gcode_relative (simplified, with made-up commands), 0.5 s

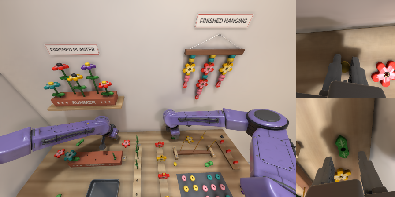R 468 -288 48, 6 -34 -94, 98 -14 12, 42. L 548 115 34, 25 -12 -96, -44 -90 0, 17. Base. Camera 135 -20 642, 78 -18 -61, -22 -97 0

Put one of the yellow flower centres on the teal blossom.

T2 G91 G1 X-62.4 Y74.9 Z66.2 A0.0 B0.0 C0.0 S0.0
